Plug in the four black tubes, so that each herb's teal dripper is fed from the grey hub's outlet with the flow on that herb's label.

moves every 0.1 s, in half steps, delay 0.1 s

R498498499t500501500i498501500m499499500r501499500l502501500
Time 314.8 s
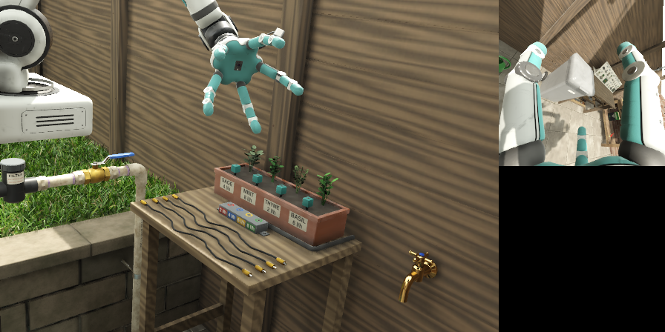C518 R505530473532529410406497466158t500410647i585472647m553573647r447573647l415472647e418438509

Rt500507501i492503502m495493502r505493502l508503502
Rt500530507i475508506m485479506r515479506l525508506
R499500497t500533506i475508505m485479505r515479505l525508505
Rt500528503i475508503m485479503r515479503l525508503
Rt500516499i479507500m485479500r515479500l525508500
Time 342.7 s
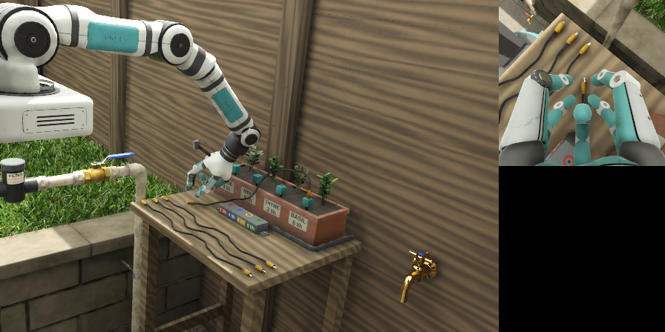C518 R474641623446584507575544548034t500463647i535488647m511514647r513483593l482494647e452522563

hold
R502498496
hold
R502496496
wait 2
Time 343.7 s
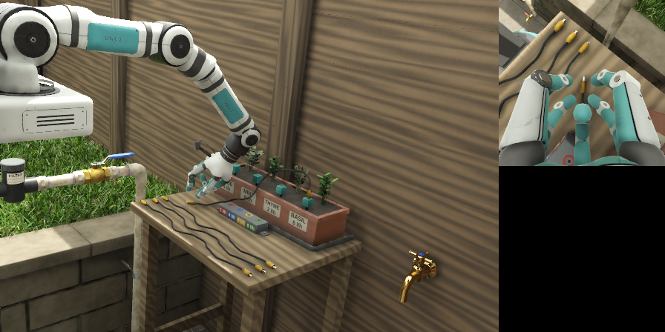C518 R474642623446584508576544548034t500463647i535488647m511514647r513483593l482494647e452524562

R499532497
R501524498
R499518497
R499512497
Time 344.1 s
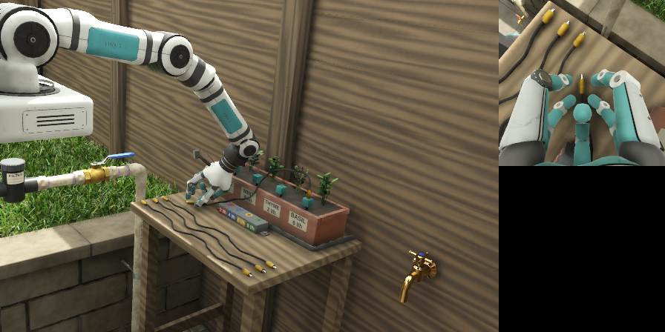C518 R474650623447584512579544542034t500463647i535488647m511514647r513483593l482494647e453530562

R497510496m499501500
R497508496m498504501l498502501
Rm497507501l496504502
Rm496510502l494506503
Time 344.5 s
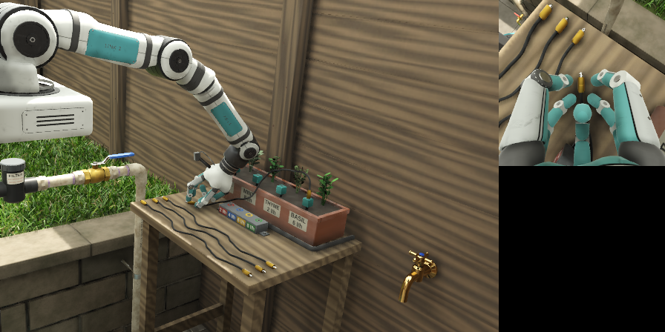C518 R475651623447584512579544542033t500463647i535488647m512512646r513483593l485493646e452532562

Rm495512502l492507504
Rm488498500l508509499
Rm486488492l518510488
Rm488488492
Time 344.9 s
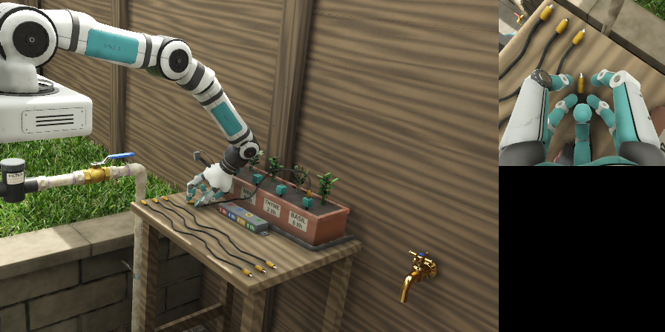C518 R475650623447584512579544542031t500463647i535488647m507511646r513483593l488496646e452532562

Rm492492493l513506489
Rm492494494
Rm491493494
Rm490492493
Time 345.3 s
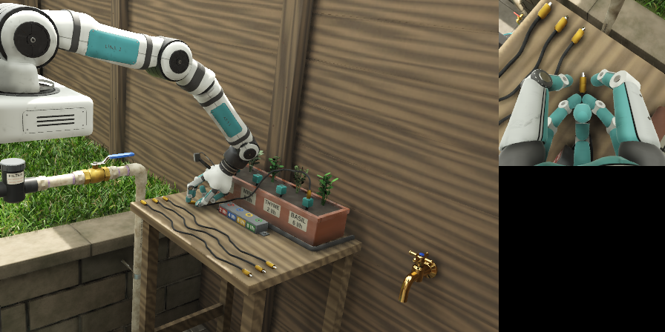C518 R475651623447584512579544542028t500463647i535488647m505506643r513483593l493496643e452532562

Rm489491493
Rm488491492
Rm488491492
Rm488491491l512509490
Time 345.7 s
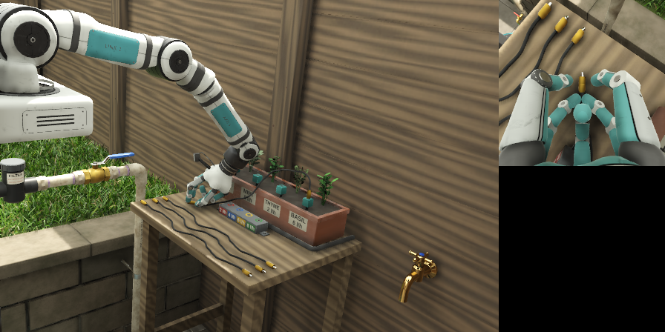C518 R475651623447584512579544542027t500463647i535488647m505505643r513483593l492496643e452532562

hold
Rm488490491
hold
R498494495m487490491
R498486495
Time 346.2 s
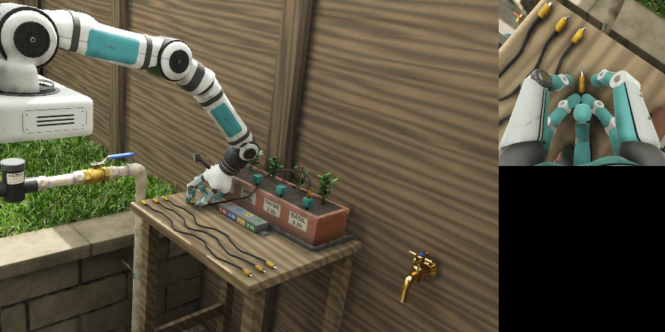C518 R475651623447584512579544542027t500463647i535488647m504505643r513483593l492495643e452532562

R499472497
R499460497
R499452497
R499452497
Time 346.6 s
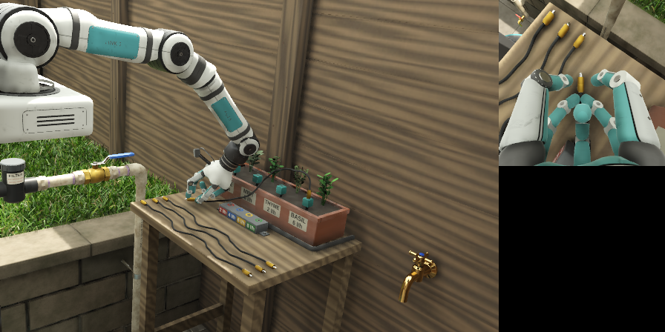C518 R475648623447584512579544542026t500463647i535488647m503505644r513483593l491496644e453526562

R499468497
hold
hold
hold
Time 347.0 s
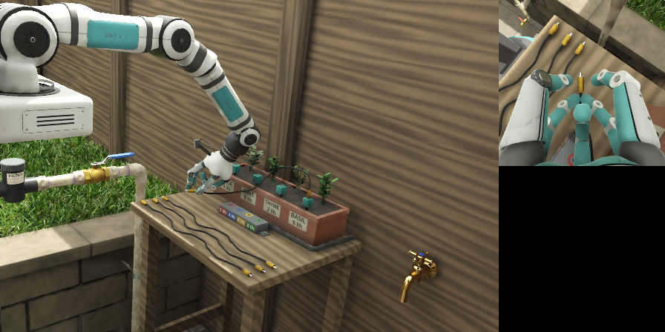C518 R474640623447584512579544542026t500463647i535488647m503505644r513483593l491496644e453520562

hold
hold
Rt500518501i490503502m492489489l519508485
Rm490485486
Rt500518499i490503501
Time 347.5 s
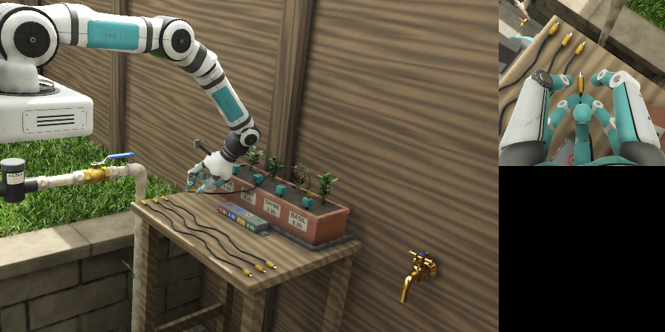C518 R474640623447584512579544542024t500467647i534489648m503505644r513483593l491495644e453520562

Ri487504499m487486485l518510485
Rt500509498i487505498
Rt500508498l518510485
Rt500504499i492503498
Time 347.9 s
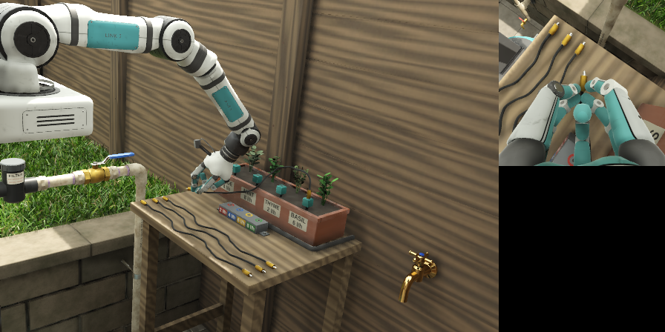C518 R474640623447584512579544542013t500483648i519494648m505503642r513483593l494494642e453520562

Rt500502499i490502496
Ri487501494m488486485l518509485
Rt500503497i486500493
Rt500506496i492499496
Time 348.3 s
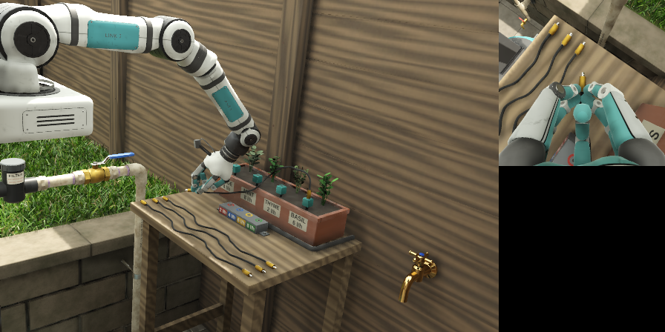C518 R474640623447584512579544542012t500484648i515497648m504503642r513483593l493494642e453520562

Rt500508494i496499498m488486485
Rt500510494i498499499l518509485
Rt500507497i498499499
Rt500502500
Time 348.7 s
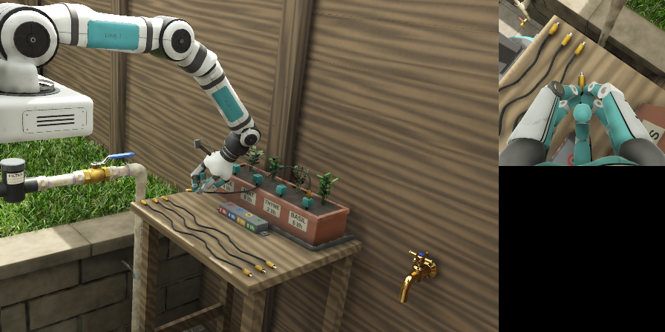C518 R474640623447584512579544542011t500485646i515496648m504503642r513483593l493495642e453520562

Ri496498498
Rt500501500i494498497
Ri495499498m487486485
Ri497499499
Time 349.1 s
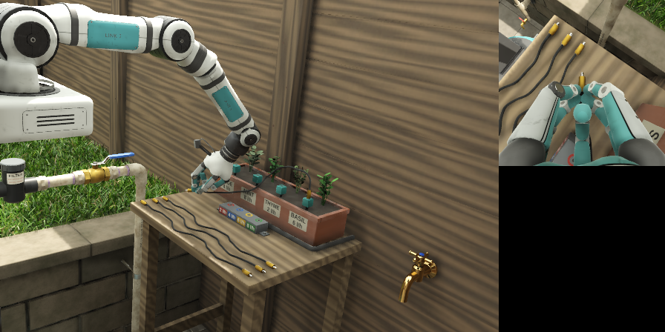C518 R474640623447584512579544542012t500484647i515496647m504503642r513483593l494494642e453520562

R501496498501500498500t500504499i498500499
R500478496503496490500t500506498
R500458491505490482500t500504498
R501448485504486475500t500502499
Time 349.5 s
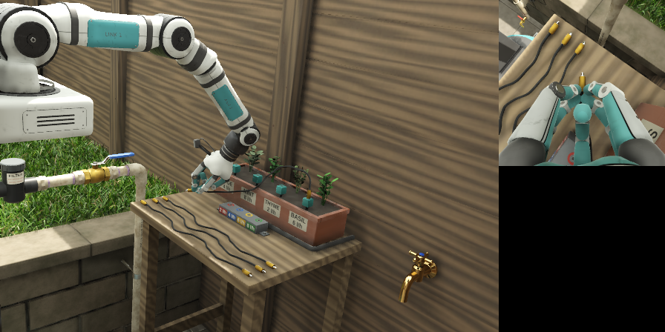C518 R475639623449585512580542543012t500485647i516496647m504503642r513483593l493494642e452516562

R503452477504486471500t500501499
R507458474505484469500
R508464472507482470500
R507468470507482470500
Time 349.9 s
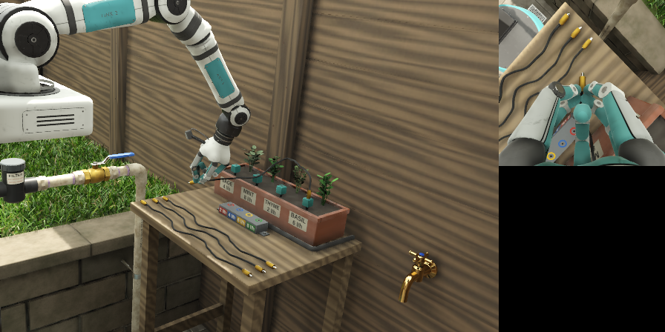C518 R476630619467594511582523553012t500484647i516496647m504503642r513483593l494494642e448496562

R507472470507482470500
R508476468506482472500
R510480469506482472500
R511482467506482472500
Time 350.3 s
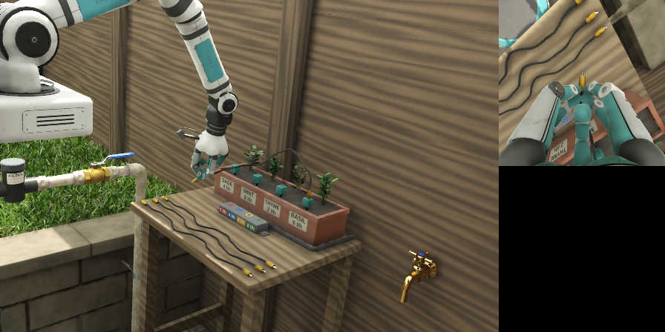C518 R478624613486598513576502565012t500484647i516496647m504503642r513483593l494494642e444482558

R511484467506480472500
R513486466506480472500
R513488466506480472500
R514490465506480472500
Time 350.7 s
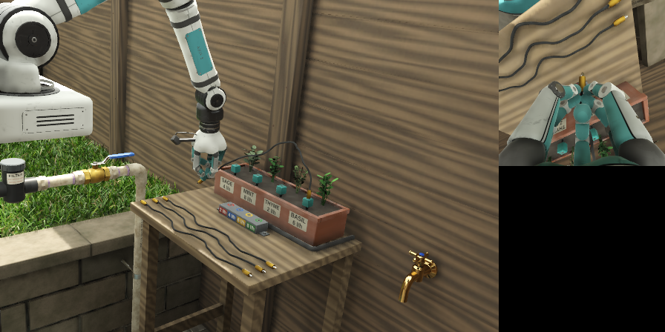C518 R482621607505598518564483575012t500484647i516496647m504503642r513483593l494494642e440474555

R516490465506480472500
R516492465506480472500
R519496465506480472500
R520500463508480472500
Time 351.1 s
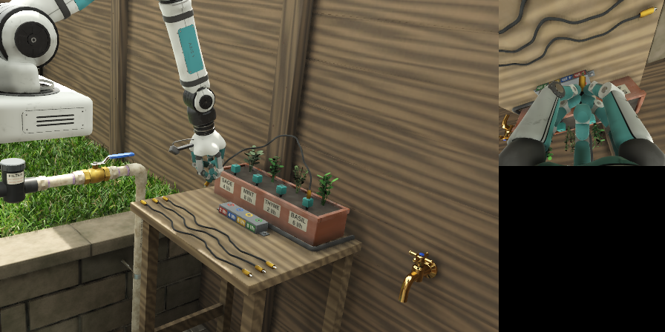C518 R486619600523594524547468582012t500484647i516496647m504503642r513483593l494494642e439469552

R524502463509482471500
R527504467509482471500
R529508470507482470500
R533516477509482471500
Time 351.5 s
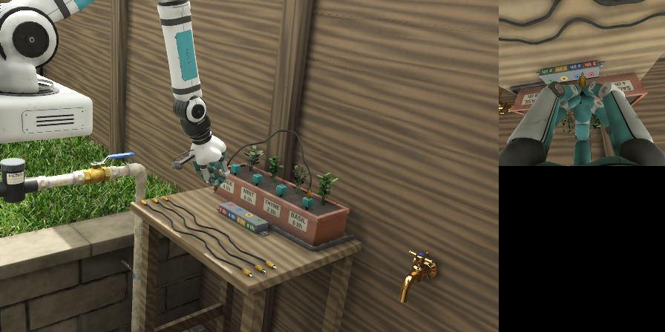C518 R491619593538586534526455585012t500484647i516496647m504503642r513483593l494494642e442469549

R536522483508484472500
R539528496507490479500
R535528507505496487500
R521518507
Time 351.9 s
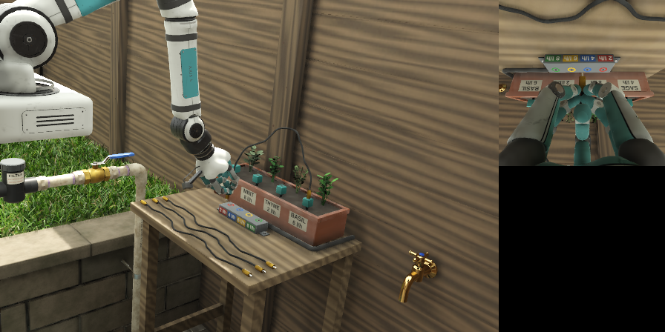C518 R498623591548577543508448585012t500484647i516496647m504503642r513483593l494494642e449478548

hold
R499498497
hold
hold
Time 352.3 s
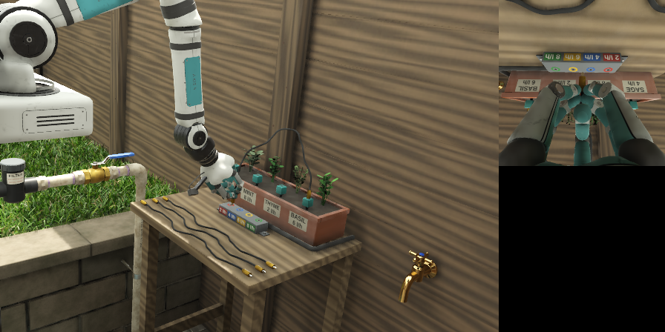C518 R502626592551574544505446584012t500484647i516496647m504503642r513483593l494494642e451481549

hold
hold
hold
R521508502
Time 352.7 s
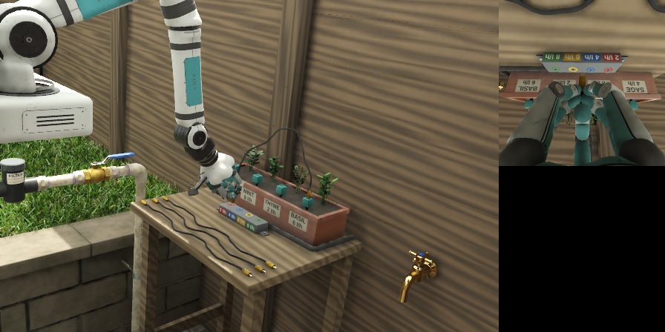C518 R502626592551574544506446584012t500484647i516496647m504503642r513483593l494494642e451481549

R542516506
R551520507
R546518506
R529510502
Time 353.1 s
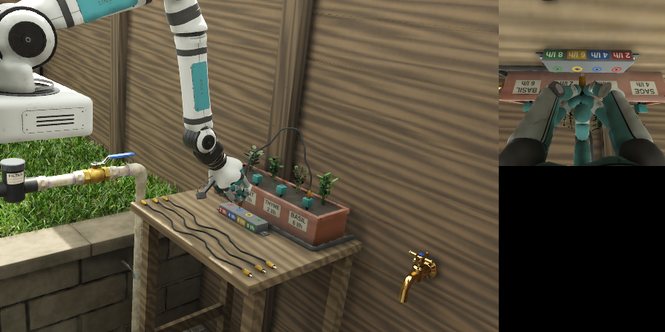C518 R508629593551574544506446584012t500484647i516496647m504503642r513483593l494494642e454485549

hold
hold
R498498499
hold
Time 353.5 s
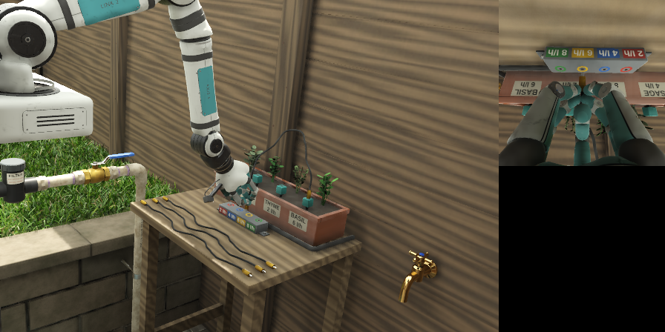C518 R513631594551574544506446584012t500484647i516496647m504503642r513483593l494494642e456488548

hold
hold
hold
R503502499
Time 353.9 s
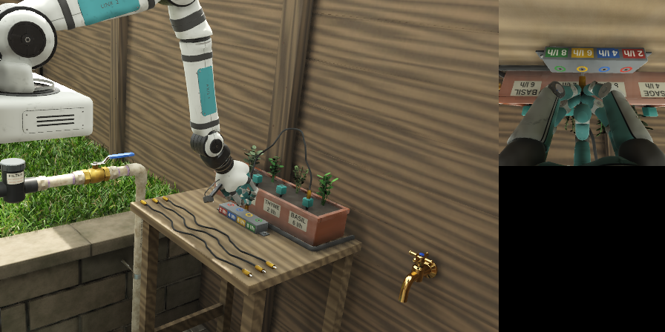C518 R513631594551574544506446584012t500484647i516496647m504503642r513483593l494494642e456488548

R504506502
R504508502502500501500
R506508501
R506506501
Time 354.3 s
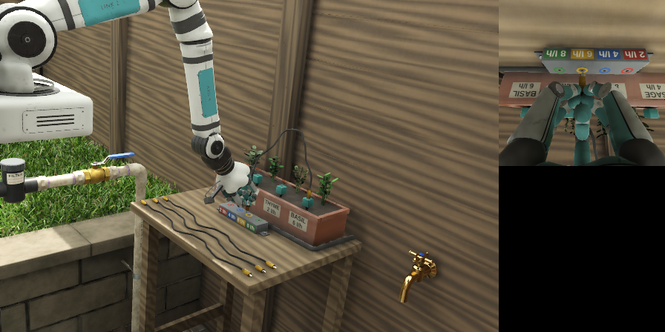C518 R513633595551574544506446584012t500484647i516496647m504503642r513483593l494494642e456489549

R504504502
R504504502
R504504502
R502502501
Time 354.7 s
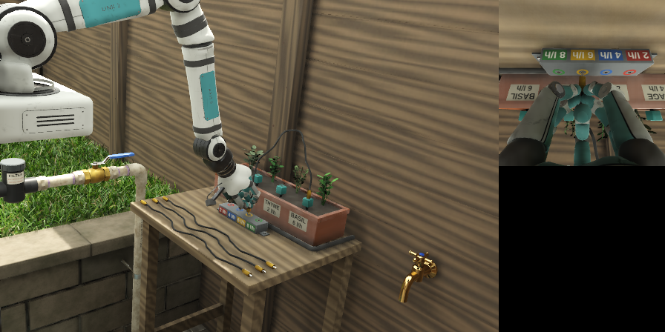C518 R515634595550574545506446584012t500484647i516496647m504503642r513483593l494494642e457491549

R500502500
R501504498
R499506497
Rt500503499i496499499l518509485
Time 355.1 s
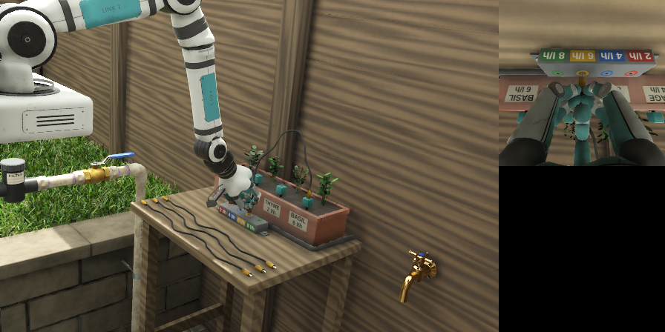C518 R515635596551574545506445584012t500484647i516496647m504503642r513483593l494494642e457492549

Rt500505498i494499499
Rt500507497i492498498
Rt500508496i491497497
Rt500509495i490496496
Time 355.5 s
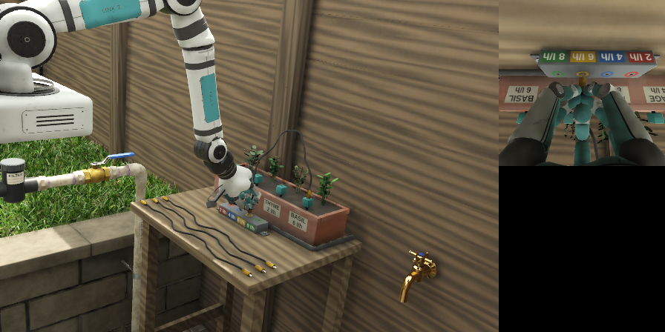C518 R515636596551574545506445584011t500485647i515497648m504503642r513483593l493495642e457493549

R498502499498500499500t500510494i489495494
R496502500494500494500
R492504498491500491500
R492506498492500494500
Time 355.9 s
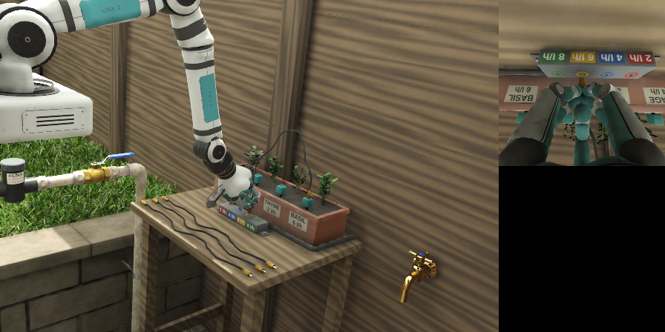C518 R515636596551574544505446584010t500486646i515497647m504504642r513483593l493495642e457493550

R496510495
R498514495
R497516494
R497520494t500497502i499497501m489484484
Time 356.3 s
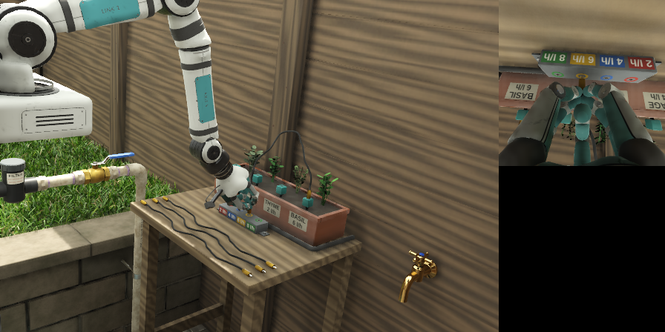C518 R514637596554573541503449586010t500488645i514497646m503505642r513483593l493496642e456494552

R497522494t500496503i498495501
R497522494t500494504
R496524495
R497528494t500501499i499501499l519506485
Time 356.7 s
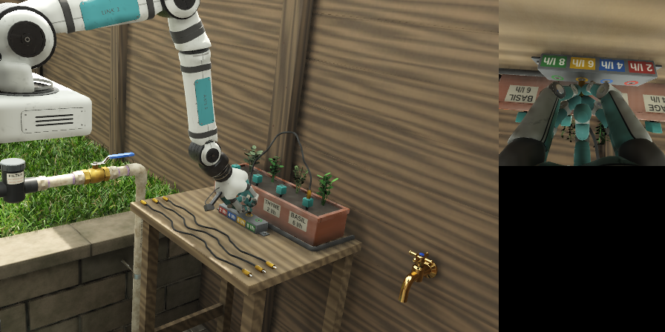C518 R514638596554573541503449586013t500484648i514493648m502506641r513483593l492498641e456495552

R497530494t500503498i499503498
R497528494i500503499
R494532494t500503498i500504499
R494536494t500505497
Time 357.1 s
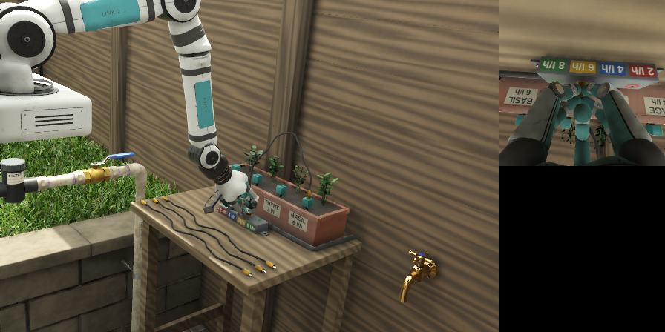C518 R514640596555572542502449586013t500484647i513496646m501507641r513483593l491499641e457497552

R500500500499500502500t500506496i501500500
Rt500506496i500498500
R502504501
Rt500503499i499498501
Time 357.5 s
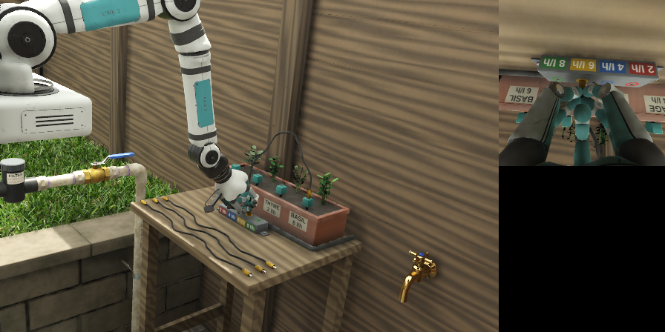C518 R514639596555572542502449586010t500488645i514497646m502506641r513483593l492497641e457496552

R498506499499500502500t500502501i498498501
hold
Rt500501502i497498500
R496506498499500502500t500500501i497499498
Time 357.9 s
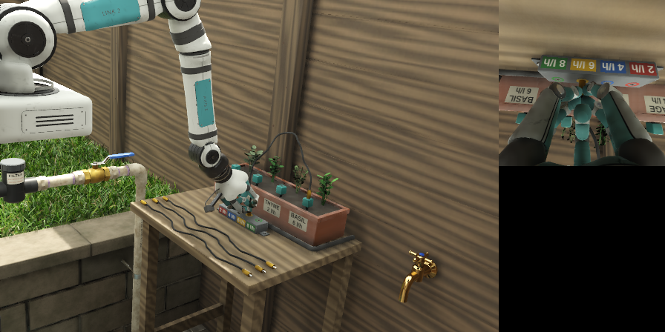C518 R514639596555573541503449586010t500488646i514495648m502506641r513483593l492497641e457496552

R498500499i497499497
R498496499499500502500
R498492499t500499499i500502499
R498490499t500500497i500504500
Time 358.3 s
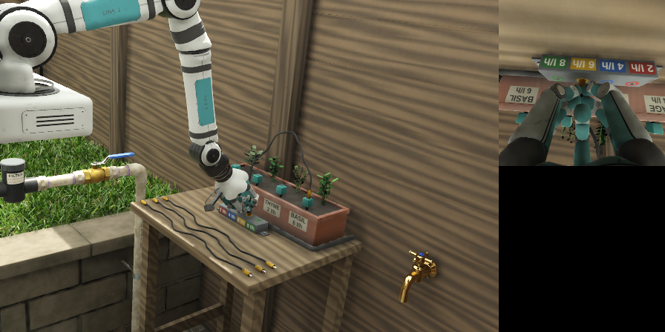C518 R514638596554573541503450586011t500486648i513494647m503505641r513483593l493496641e456495552

R498492499t500502495i499505500
Rt500503497i498505500
Rt500502500i498501499
Rt500502501i498499499
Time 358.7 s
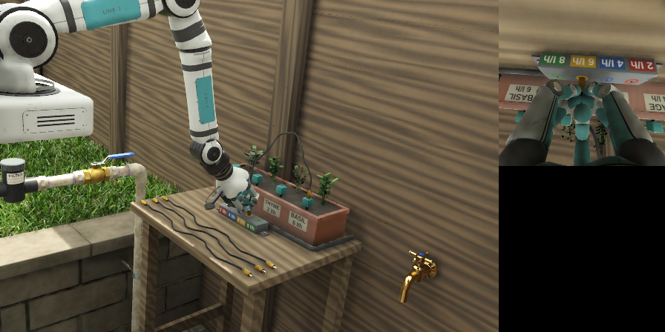C518 R514637596554574541503450586012t500484645i516497648m504503641r513483593l494495641e456494552

hold
Rt500502500i498499499
R499498497
hold
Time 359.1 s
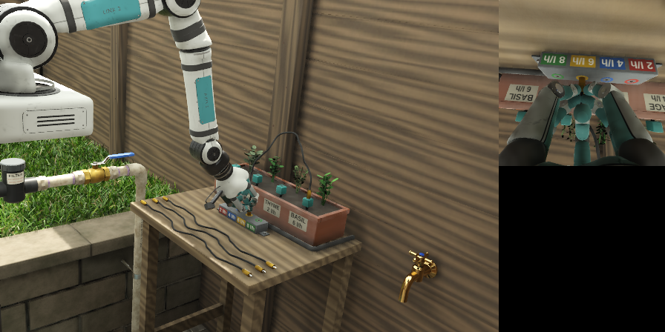C518 R514637596554574541503450586012t500484647i516496648m505503641r513483593l494495641e456494552

hold
Ri497499499
hold
Rt500492499i511496500m500503503l497502503
Rt500482499i510497500m506512506l488500506
Rt500481500i510497500m506511505l489500505
Rt500487500i511496499
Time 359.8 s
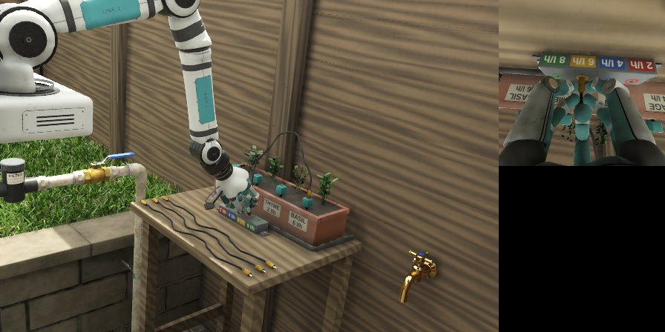C518 R514637596554574541503450586025t500472647i523493647m507510645r513483593l488495645e456494552

Ri511496500
hold
Ri505498500
hold
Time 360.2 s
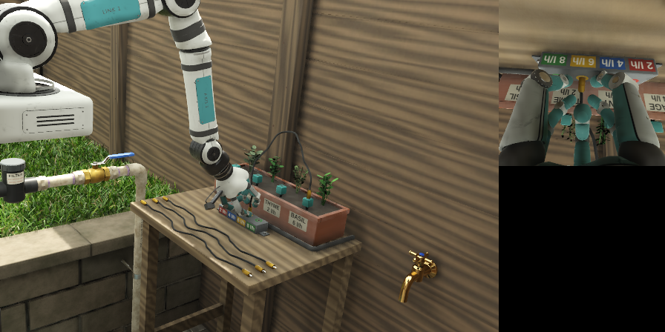C518 R514637596554574541503450586034t500463647i534490647m511514647r513483593l483494647e456494552

hold
hold
hold
R484470487
R467440476499500502500
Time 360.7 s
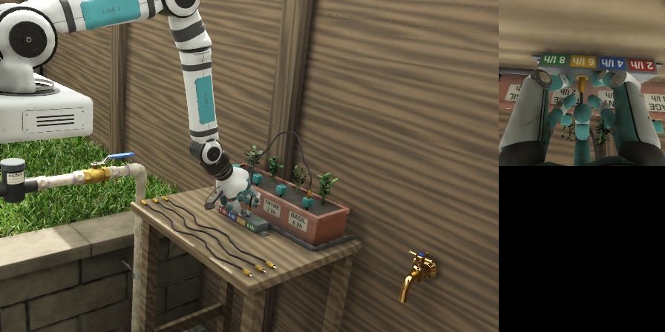C518 R514637596554574541503450586035t500463647i535489647m511515647r513483593l483494647e456494552

R456420472499498502500
R451416474498500504500
R449422482499508511500
R449434493501518519500
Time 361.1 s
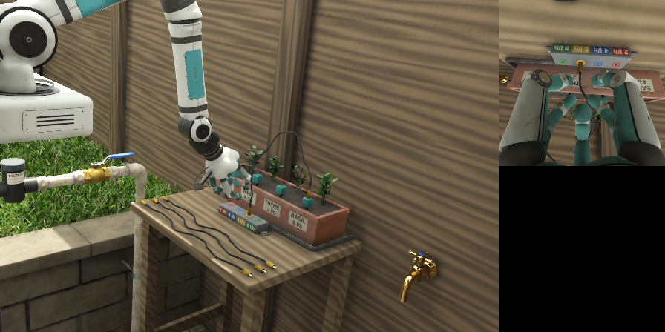C518 R504620591552575540505451587035t500463647i535489647m511515647r513483593l483494647e450478548

R455452503502524522500
R461466509503528524500
R465476511505528525500
R466482514505526525500
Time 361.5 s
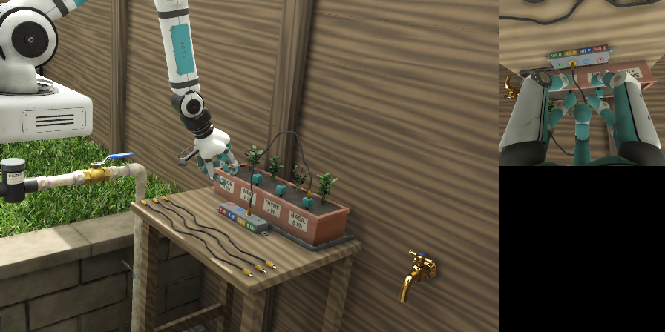C518 R495611591546583532529452583035t500463647i535489647m511515647r513483593l483494647e440465546

R467486516505526525500
R468490517507526526500
R468494517507524526500
R471496516507524526500
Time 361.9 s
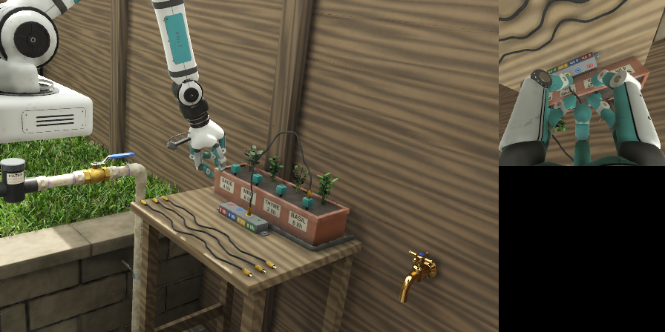C518 R487609595535589528553456573035t500463647i535489647m511515647r513483593l483494647e435461546

R472498519507524526500
R470500518506524528500
R470502518506524528500
R472504519506524528500
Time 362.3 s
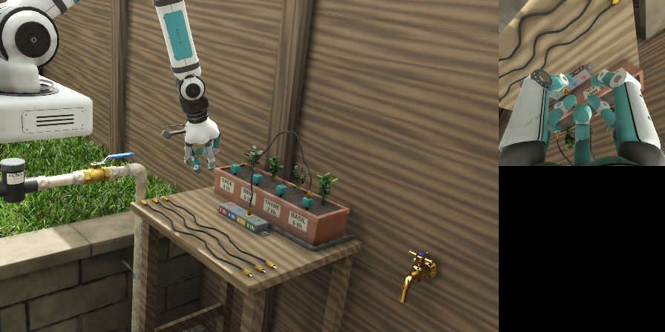C518 R480609599522594527573466559035t500463647i535489647m511515647r513483593l483494647e433461547

R473506522506524528500
R473508522507522526500
R473510522508522527500
R471512521507522529500
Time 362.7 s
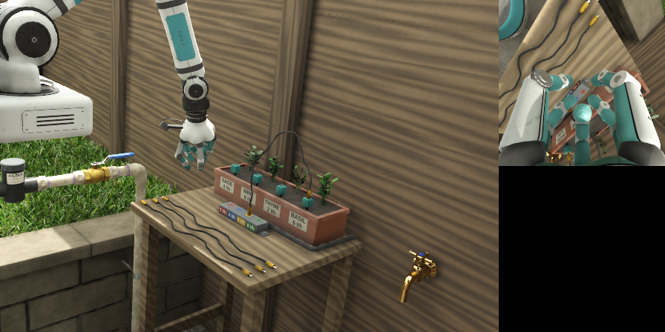C518 R474611605508596528588480544035t500463647i535489647m511515647r513483593l483494647e434463549

R474512520505522530500
R474514520505522530500
R474518520507522529500
R473520522507520529500
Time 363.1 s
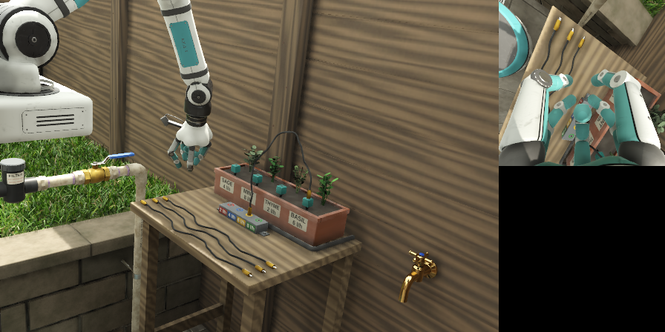C518 R468614609494595531595497530035t500463647i535489647m511515647r513483593l483494647e437467552

R473522522505520530500
R472524519505520530500
R472528519505520530500
R474530520506520531500
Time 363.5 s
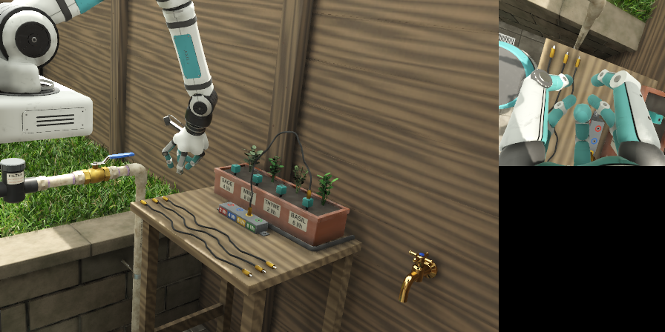C518 R461619614479591536597517515035t500463647i535489647m511515647r513483593l483494647e440474555

R473536522505520532500
R475542521504520531500
R476552519505520530500
R478558516504518527500
